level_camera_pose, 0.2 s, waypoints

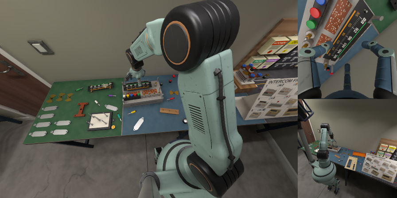R -81 556 481, -7 98 20, -28 -21 94, 83, tips 0 -49 147, 42 25 146, -44 25 147. Base. Head -5 60. Camera 713, 0 87 50, 100 0 0
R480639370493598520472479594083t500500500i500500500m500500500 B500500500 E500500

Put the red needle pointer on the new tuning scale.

R490637375492598516449483585061t500512500i490494500m511494500 E499499
